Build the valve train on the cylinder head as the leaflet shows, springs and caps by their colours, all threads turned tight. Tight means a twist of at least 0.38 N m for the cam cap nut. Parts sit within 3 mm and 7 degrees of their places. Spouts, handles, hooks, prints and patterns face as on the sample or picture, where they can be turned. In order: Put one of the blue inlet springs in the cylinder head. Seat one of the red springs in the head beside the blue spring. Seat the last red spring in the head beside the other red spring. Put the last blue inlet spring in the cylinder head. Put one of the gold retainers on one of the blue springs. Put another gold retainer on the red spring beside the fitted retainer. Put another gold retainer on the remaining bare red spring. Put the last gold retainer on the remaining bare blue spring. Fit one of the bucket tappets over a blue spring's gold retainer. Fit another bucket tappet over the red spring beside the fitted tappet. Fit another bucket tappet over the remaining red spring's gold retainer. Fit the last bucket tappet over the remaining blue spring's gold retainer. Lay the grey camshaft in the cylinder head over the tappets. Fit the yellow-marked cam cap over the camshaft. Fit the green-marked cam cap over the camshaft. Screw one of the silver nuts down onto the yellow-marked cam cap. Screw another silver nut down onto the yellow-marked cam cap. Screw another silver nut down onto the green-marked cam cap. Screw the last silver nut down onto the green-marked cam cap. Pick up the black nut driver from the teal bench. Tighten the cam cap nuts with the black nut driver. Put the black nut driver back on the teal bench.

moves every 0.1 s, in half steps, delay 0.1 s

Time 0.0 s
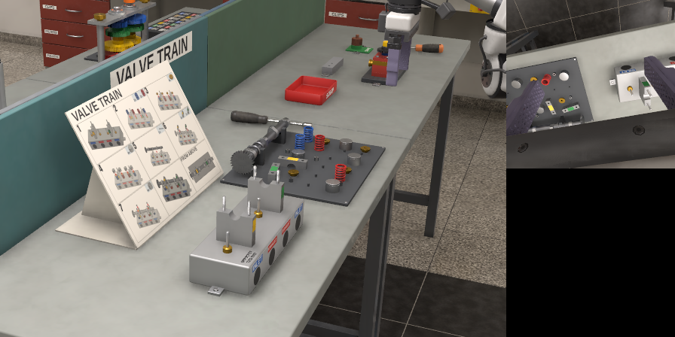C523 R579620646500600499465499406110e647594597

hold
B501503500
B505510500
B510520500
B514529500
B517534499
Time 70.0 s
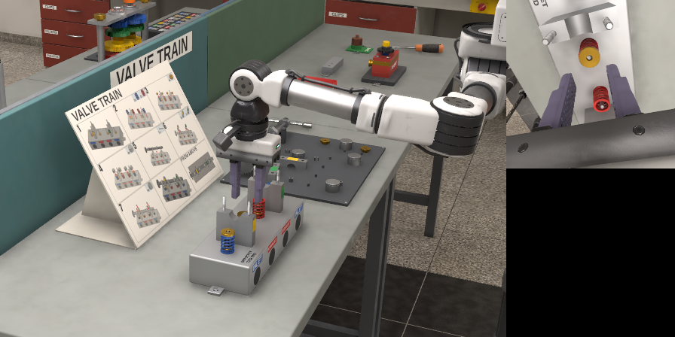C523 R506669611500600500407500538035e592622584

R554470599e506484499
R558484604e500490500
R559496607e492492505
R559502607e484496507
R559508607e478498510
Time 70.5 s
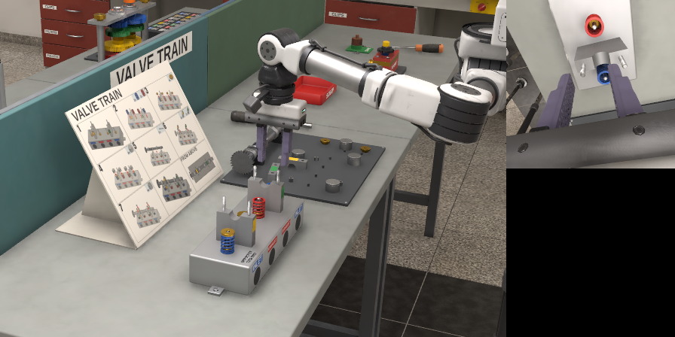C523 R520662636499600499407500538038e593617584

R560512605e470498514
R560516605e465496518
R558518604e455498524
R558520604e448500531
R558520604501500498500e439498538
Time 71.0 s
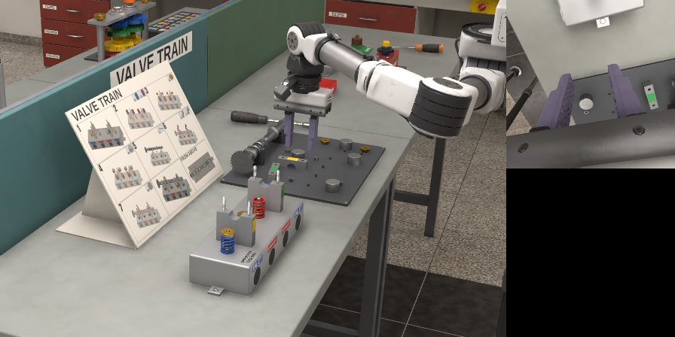C523 R535665663499600499407500538038e584616588

R556522603e436494547
R556524603e430496553
R557526601e428500564
R557528601501500498500e424500573
R557530601e425502583
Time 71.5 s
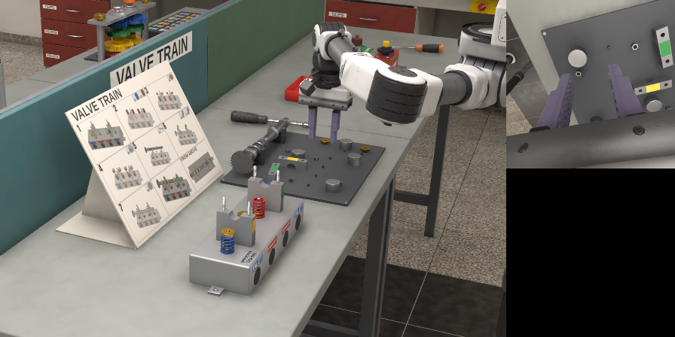C523 R549671690499600499407500538038e567615602

R556530600501500498500e426502593
R556530600e432506603
R557532598e437508614
R557534598e444512621
R556534600e453516626
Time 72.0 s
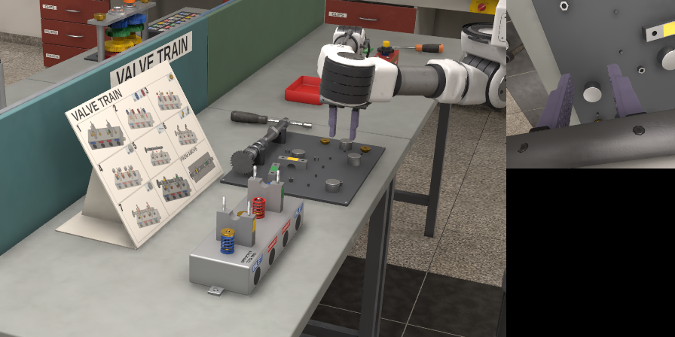C523 R565680719500600499407500538038e546616634

R556536600e462520627
R555538597e474522630
R550538590e483522619
R545536579e492524605
R533530558501500498500e499518574
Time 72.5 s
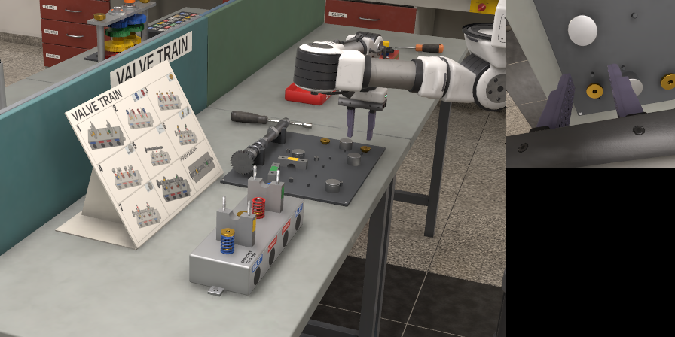C523 R578689742499600500407500538038e540621661

R520522536
R508512514
hold
hold
hold
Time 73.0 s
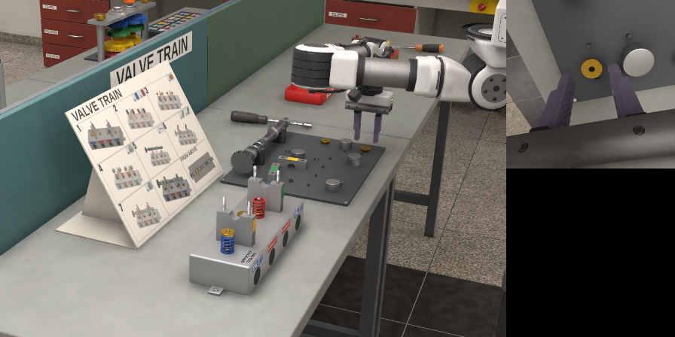C523 R583694750500600500407500538038e540624672

hold
hold
R500502500
R499504502
hold
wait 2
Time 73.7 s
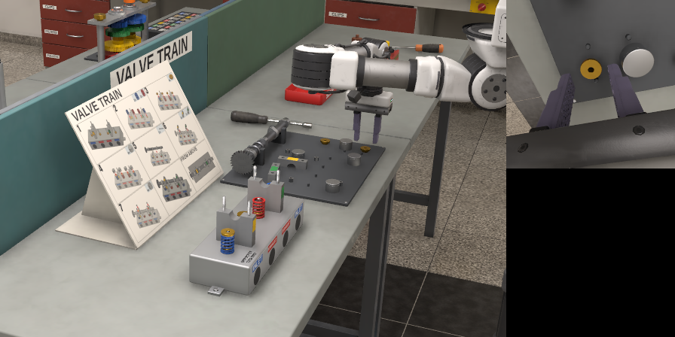C523 R583694751500600500407500538038e540624672

R500512500
R500526500
R502530501
R502526501
hold
hold
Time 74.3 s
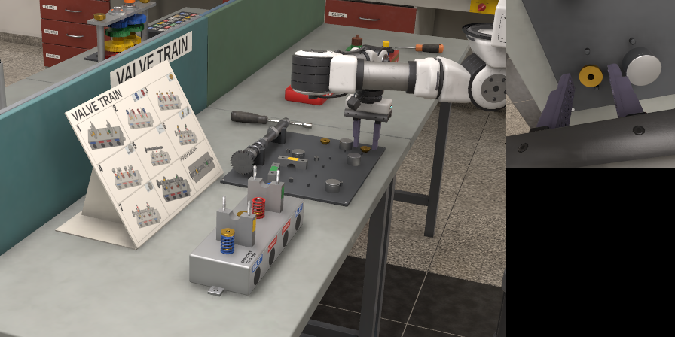C523 R583699751500600500407500538038e540627672

R500500500
R500500500500500500462
hold
hold
hold
hold
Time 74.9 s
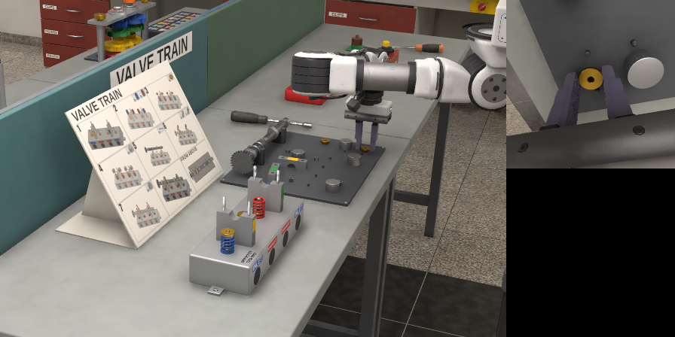C523 R583700751500600500407500538025e540627672

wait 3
R498488499
R497472493
R484456473
R472446450e500462434
R458440427e505458404
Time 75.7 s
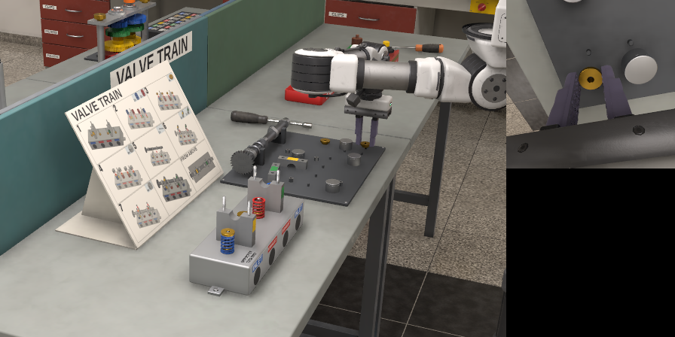C523 R581695749500600500407500538025e540625669

R451440416e513462388
R445446410e522470380
R446450408
R446452405499500502500
R444454404
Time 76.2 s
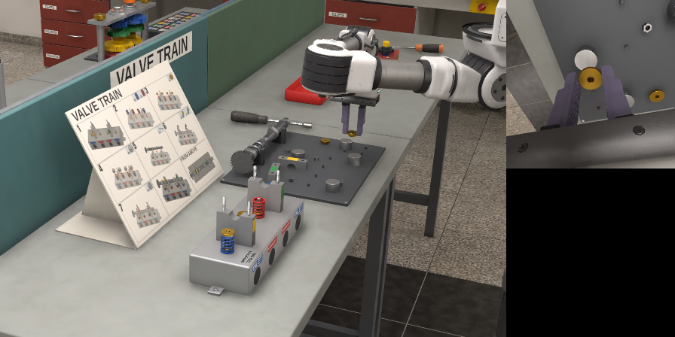C523 R569680727500600500407500538025e544616640

R444456404e557484389
R444460404e562488395
R442462403e567492403
R442464403e569498411
R442466403e569498423
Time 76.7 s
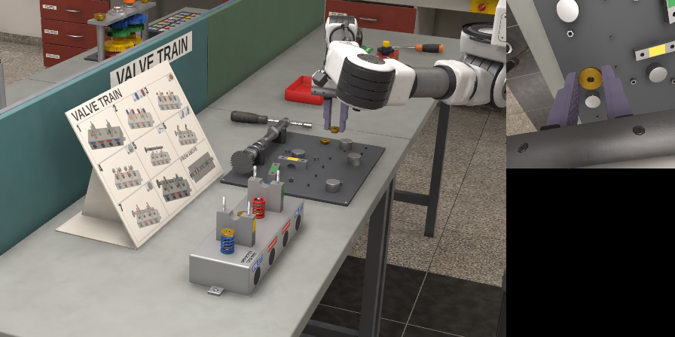C523 R555669702500600500407500538025e559613612

R440468402499500502500e567504429
R442470400e566506439
R441472398e563506447
R441476398e557506457
R440480399e551506463
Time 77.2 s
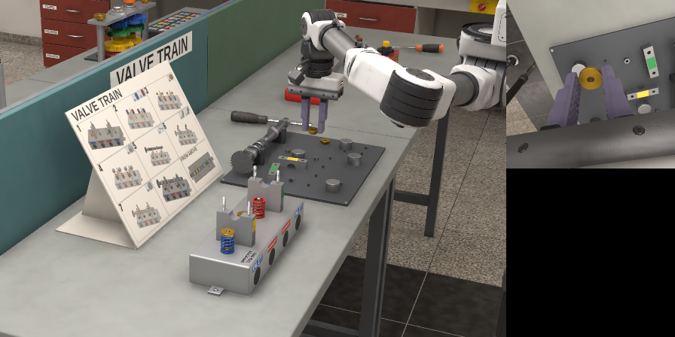C523 R540661676500600500407500538025e576615594

R441484398e544506471
R441490398e538506476
R439498397e534510479
R439506397499500502500e527512484
R442520400e519516488
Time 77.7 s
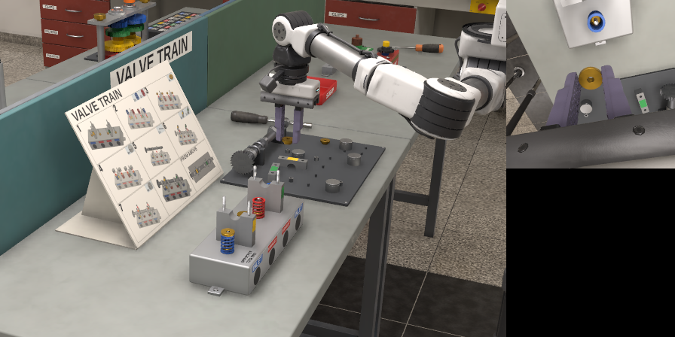C523 R525657649501600500407500538025e587617587

R445538407e512522491
R456558426e509530494
R469572448e506536494
R484564473
R492544490
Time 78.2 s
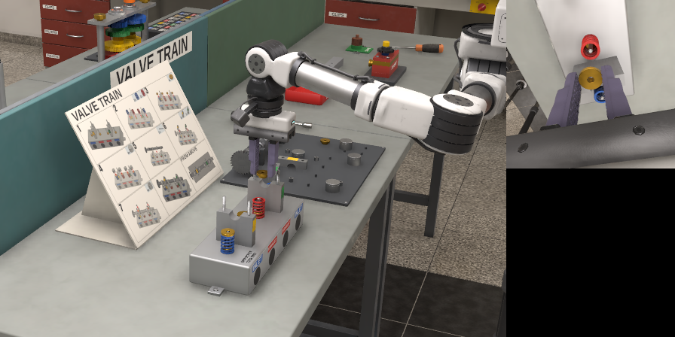C523 R513668627501600500407500538025e591623584

R498522499
hold
hold
hold
R501508503
R501516503
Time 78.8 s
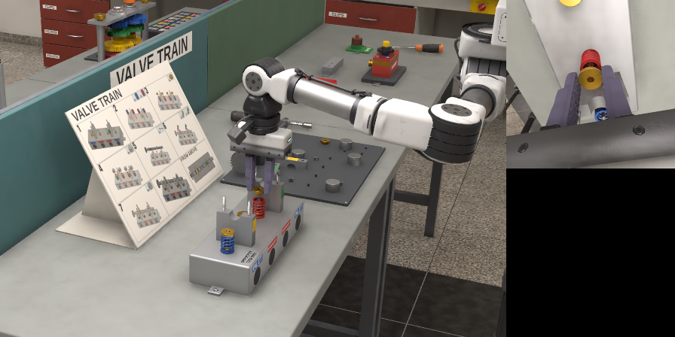C523 R512674626500600500407500538025e591627584

R501520503
R500518500
R500516500
R499516502
hold
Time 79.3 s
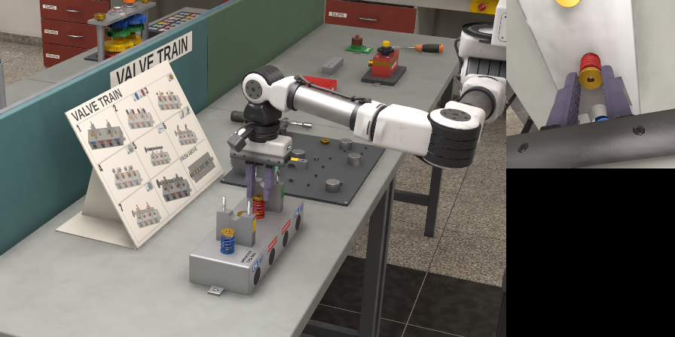C523 R512678626500600500407500538025e591629584

hold
R500500500
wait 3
R500500500500500500510
hold
hold
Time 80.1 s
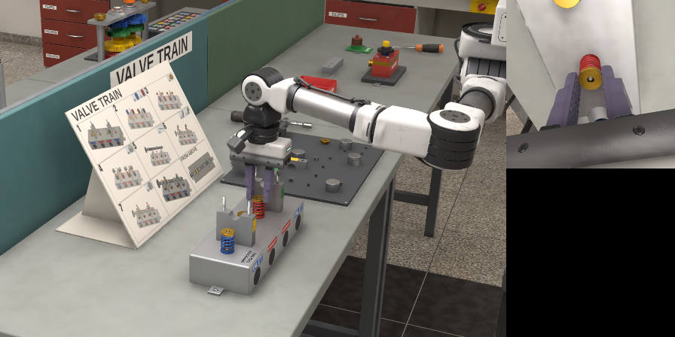C523 R512679626500600500407500538025e591629584

hold
hold
hold
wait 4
R500494500
R500492500
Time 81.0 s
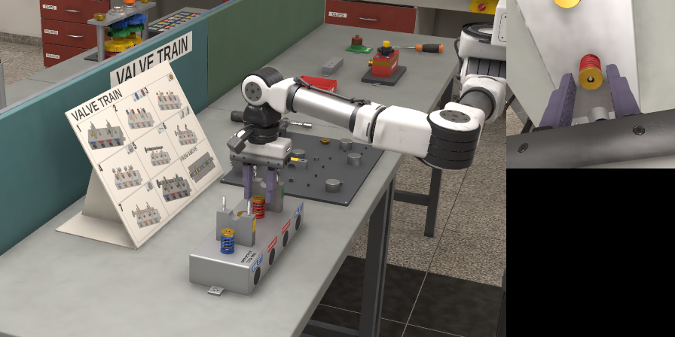C523 R512679626500600500407500538035e591629584

R500494500
hold
hold
R500492500
R501480503
R501452506
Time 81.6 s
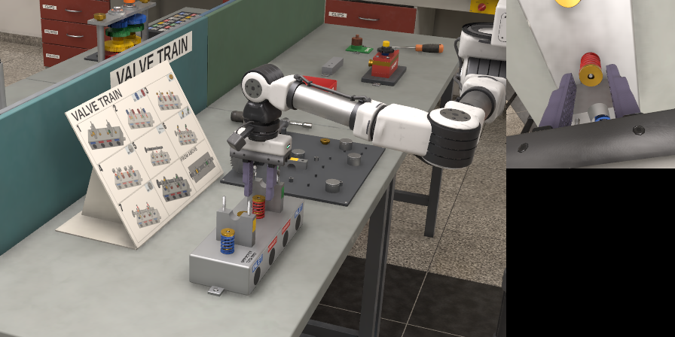C523 R512677626500600500407500538035e591629584

R504430509
R512428526e492460505
R517444548500500500503e489464507
R525466577e481474512
R531484594e475488513
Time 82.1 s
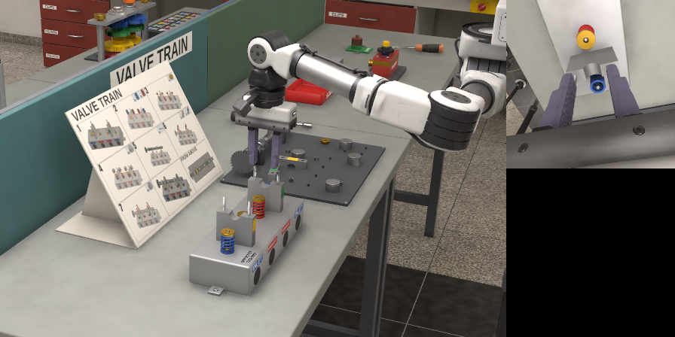C523 R515661636500600499407500538036e588620586

R536500605e468496518
R538512606e460502522
R537520607501500498500e455504527
R535522606e453502530
R536522605e447504536
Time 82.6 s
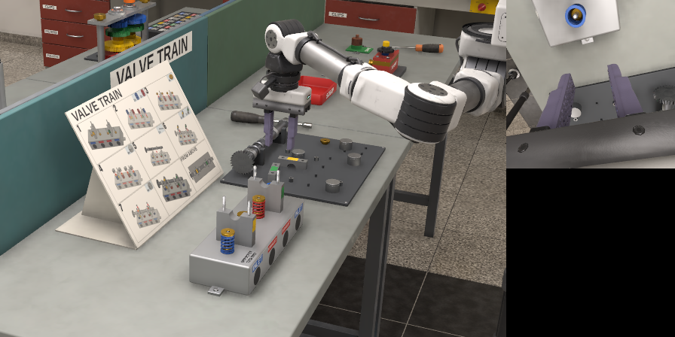C523 R524663661500600499407500538038e580620591

R538524603e445502544
R538526603e443504547
R536528602e441506553
R535528604e439508561
R536528602501500498500e439508568
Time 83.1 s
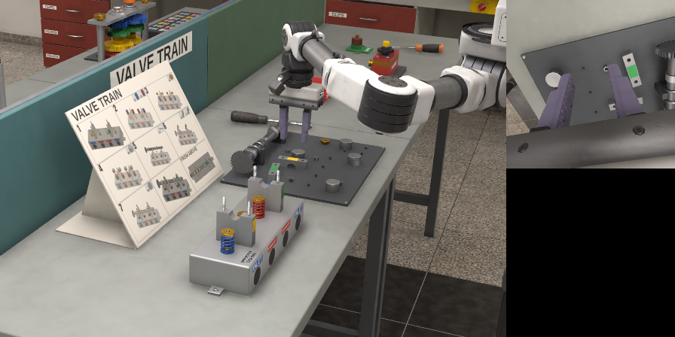C523 R534671690500600499407500538038e563621606

R538528603e440508574
R536530602e443506580
R536530602
R536532602
R536532602
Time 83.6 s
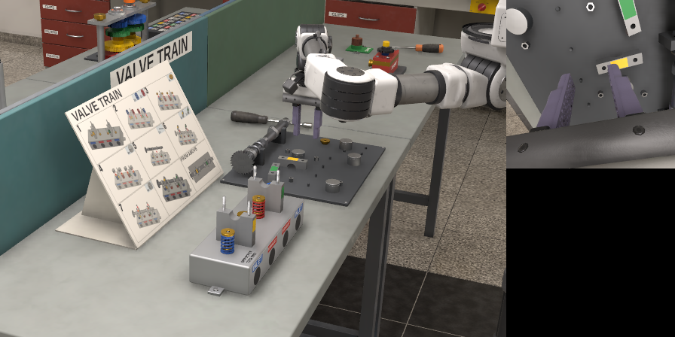C523 R542678715500600500407500538038e551622623

R534532601e460512600
R536530602e466508604
R534530601e473512605
R536532602e479516607
R534532601e489520606
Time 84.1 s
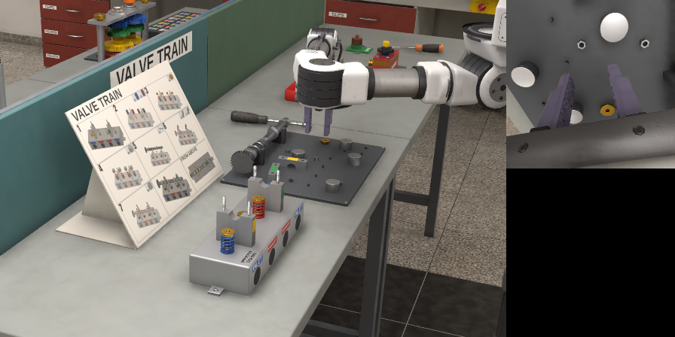C523 R551686741500600500407500538038e541626649

R532530593500500500500e495518600
R528526581e500514587
R520518559e499510563
R512512538e503508537
R506504518
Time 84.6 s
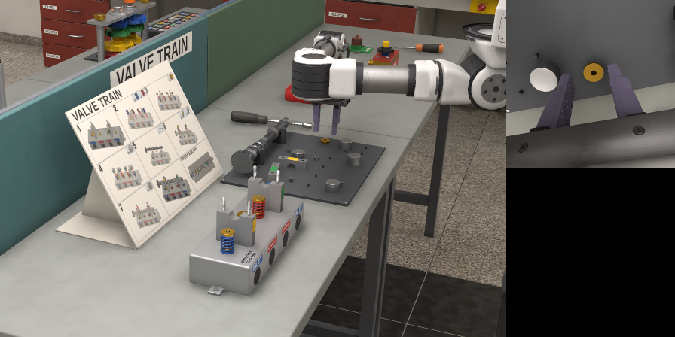C523 R558693762500600499407500538038e540630673

hold
hold
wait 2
R500500500
R500502500
R500506500
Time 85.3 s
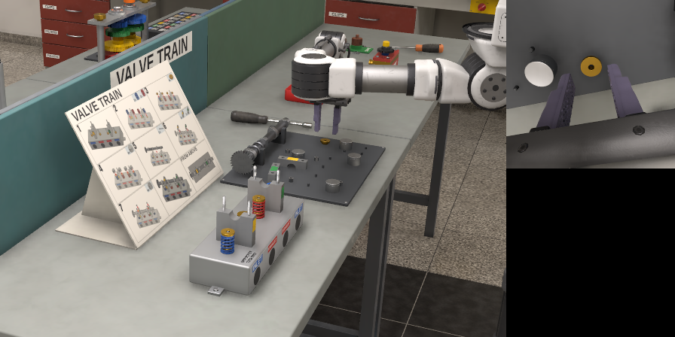C523 R558693763500600500407500538038e540630675

hold
hold
hold
R498512499
R498526499
R498532499
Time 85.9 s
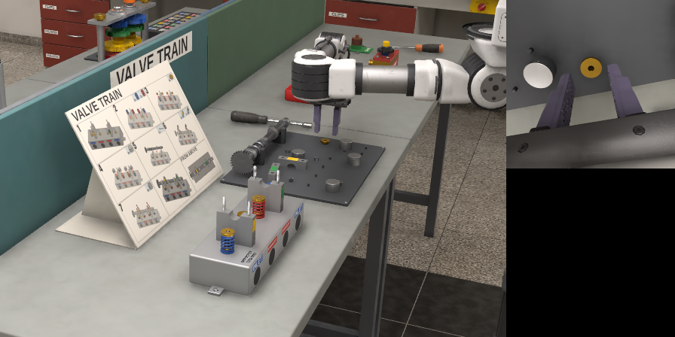C523 R558694763500600500407500538038e540631675

R500526500
R500514500
hold
R500500500
R500500500500500500462
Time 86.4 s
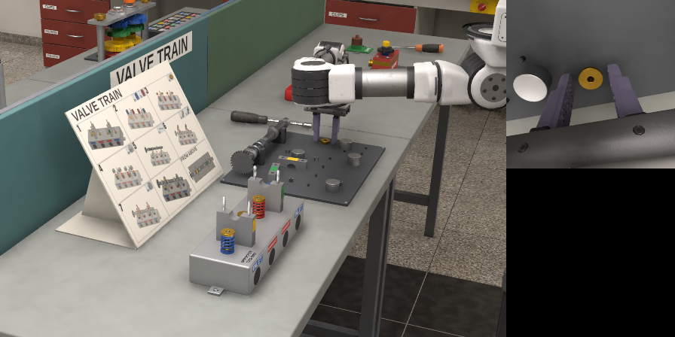C523 R558700763500600500407500538038e541634675

hold
hold
hold
hold
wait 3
R500490500
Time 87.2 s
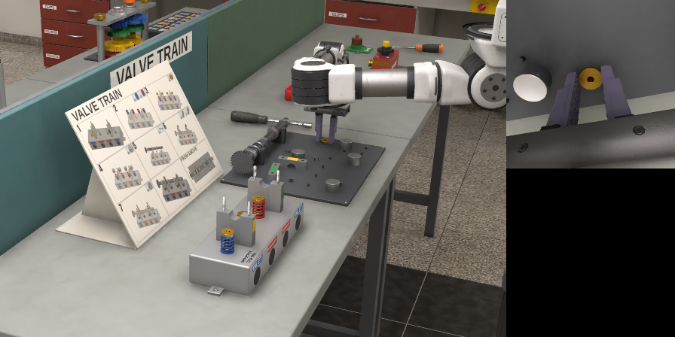C523 R558700763500600500407500538024e541634675

R499478494
R491470473e497478470
R483468447e497476444
R473468422e498480416
R469468406e504482399
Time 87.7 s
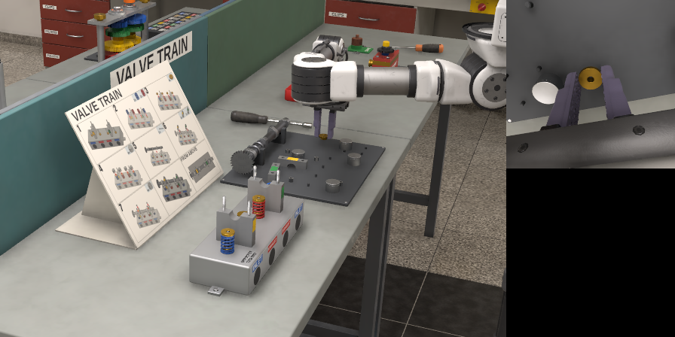C523 R555693753500600500407500538024e540630665

R467472397e510482393
R465474396500500500500e517484388
R464476395e524486388
R464476395e532484391
R465478394e537488394
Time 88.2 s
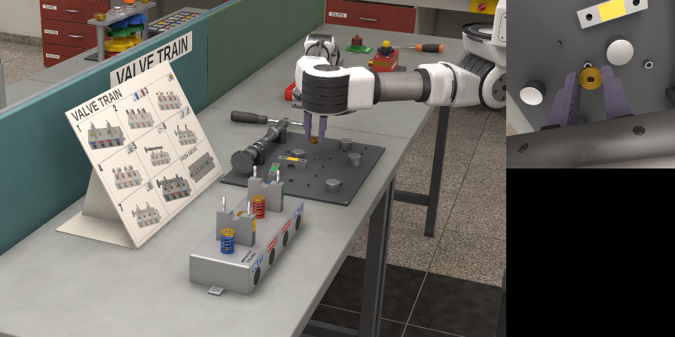C523 R547687729500600500407500538024e543626641

R464478395e545490396
R464480395e549490401
R465482394e556490410
R465480394e559492412
R464482395e563492421
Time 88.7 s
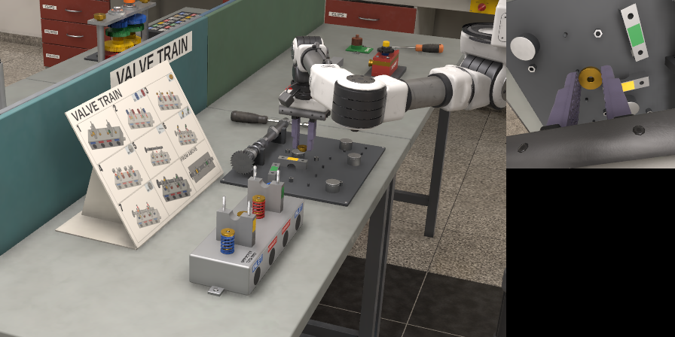C523 R538681701500600500407500538024e555624615

R464484395500500500500e564494427
R462482394e566494435
R463482393e565494441
R465486394499500502500e563498447
R463484393e562496453
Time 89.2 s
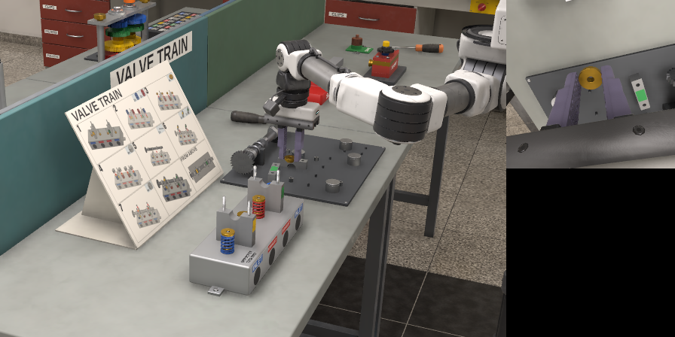C523 R528676671500600500407500538024e575622594

R465488394e554498463
R465488401e547496470
R469490413e537498478
R478496437e526500485
R486500461
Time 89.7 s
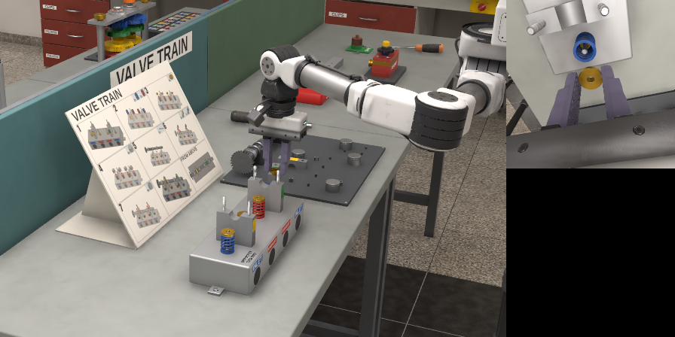C523 R520674648500600500407500538024e586622587

R494502482
hold
R500500500
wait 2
R500508500
R500516500
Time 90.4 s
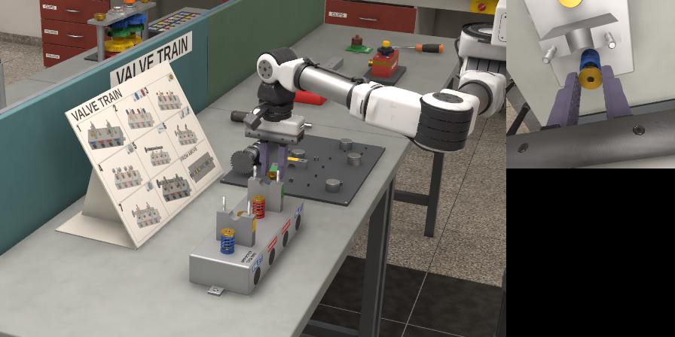C523 R519674645500600500407500538024e587622586

R500520500
R500518500
R500516500
R502514501
R500510500
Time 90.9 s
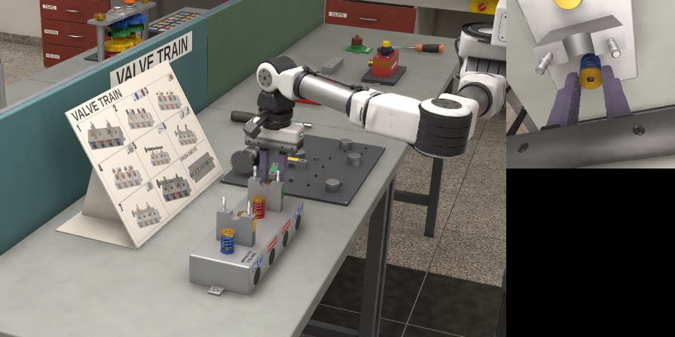C523 R519679645500600500407500538024e588625586

R500504500
hold
hold
R500500500
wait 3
R500500500500500500511
hold
hold
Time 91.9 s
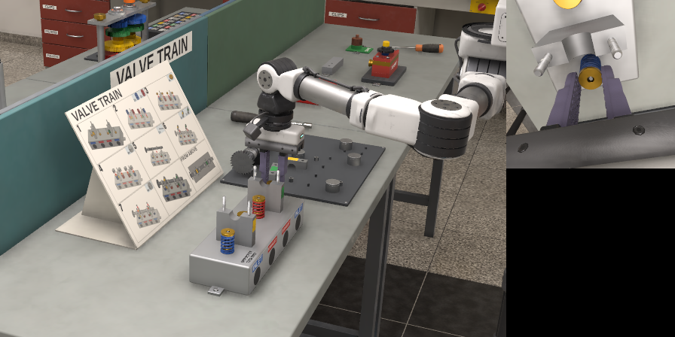C523 R519679645500600500407500538024e588625586

hold
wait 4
R500494500
R500490500
hold
hold
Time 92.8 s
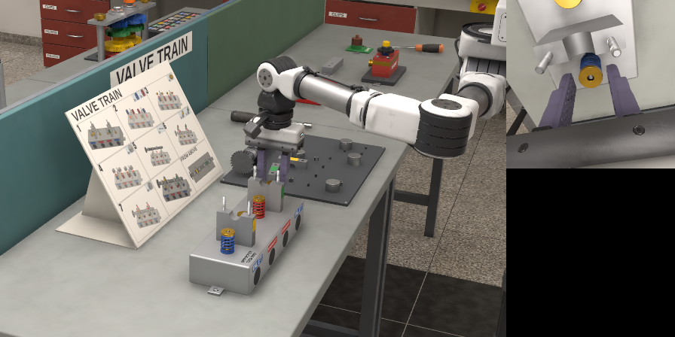C523 R519678645500600500407500538035e588625586

hold
R500494500
R501486503
R512478515
R526478530500500500509
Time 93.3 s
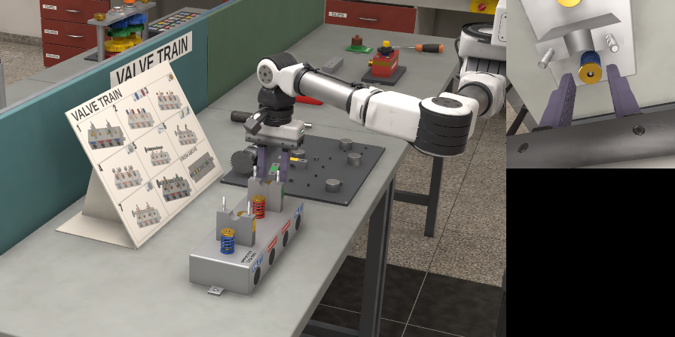C523 R520675646500600500407500538035e587624586

R544490551e496490502
R557506568e490496505
R563520577e483504508
R565528578e479510511
R567532579e472514515
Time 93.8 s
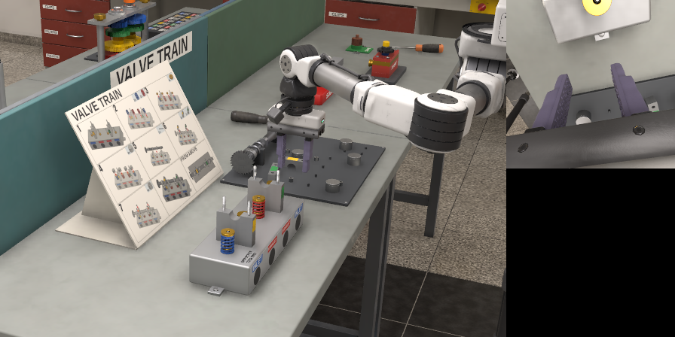C523 R532676660500600500407500538044e586623587

R565534578e466514521
R565536578501500498500
R564538575
R557534568
R550532557
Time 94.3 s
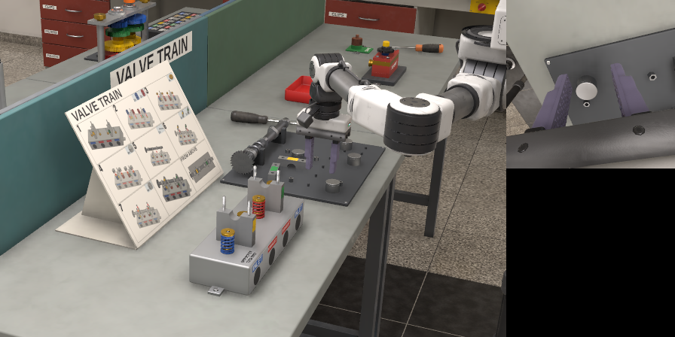C523 R549686680500600500407500538044e576627593

R536524541
R524516526
hold
R502502504
hold
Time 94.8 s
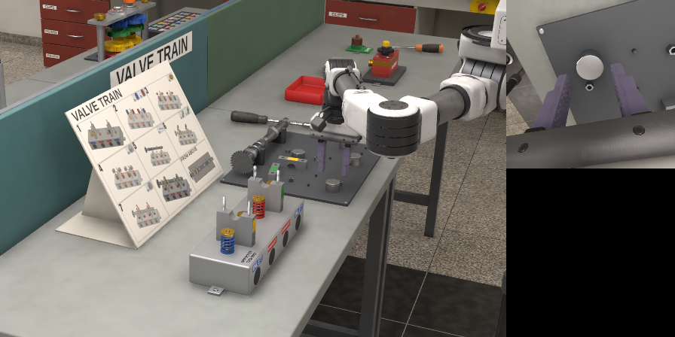C523 R555691688500600500407500538044e569630599

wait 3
R500502500
R500504500
R500504500
hold
hold
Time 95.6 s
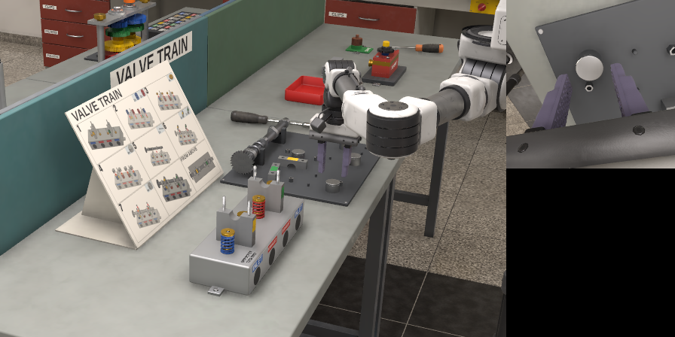C523 R555691688500600500407500538044e569631599

R500508500
R501522498
R503536499
R503538499
R500534500
R500520500
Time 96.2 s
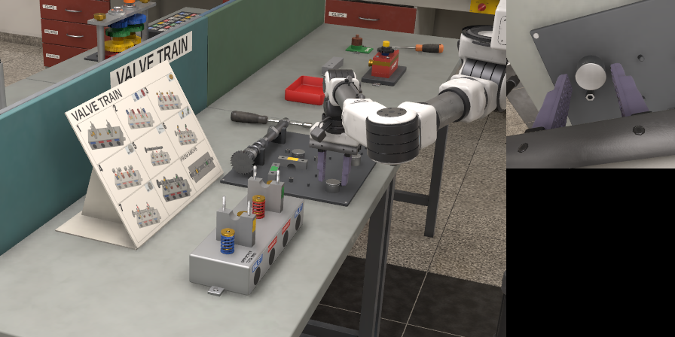C523 R556697688500600500407500538044e569634599

hold
hold
R500500500500500500460
R500500500500500500460
R500500500500500500460
hold
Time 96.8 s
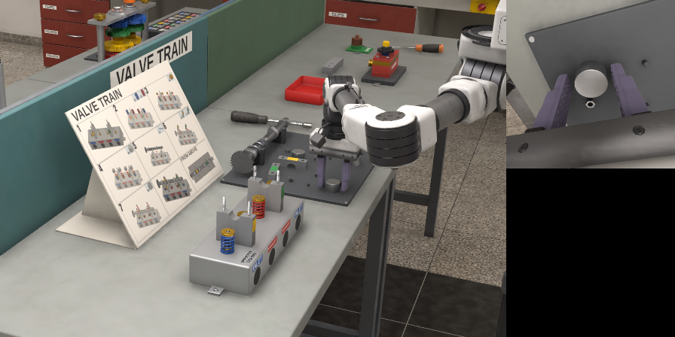C523 R555700688500600500407500538034e569635599

R500500500500500500467
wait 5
R500496500
R500494500
hold
hold
